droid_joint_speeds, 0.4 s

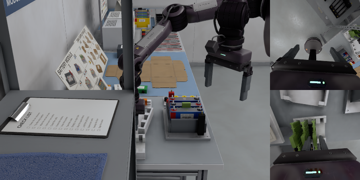R joints 73 51 -102 59 -63 3 51, 524 -430 117, -1 0 -100, -76 65 0, 28. L joints 121 5 -112 79 -78 34 161, 512 -5 438, 0 0 -100, 0 -100 0, 110. Torso joints 917. Base. Camera 1227 492 829, -56 -71 -42, -78 62 -2

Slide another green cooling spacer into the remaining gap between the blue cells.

[0.00, 0.02, 0.00, 0.04, 0.01, -0.03, 0.01, 0.94, 0.00, 0.00, 0.00, 0.00, 0.00, 0.00, 0.00, 0.00, 0.000, 0.000, 0.000, 0.000]
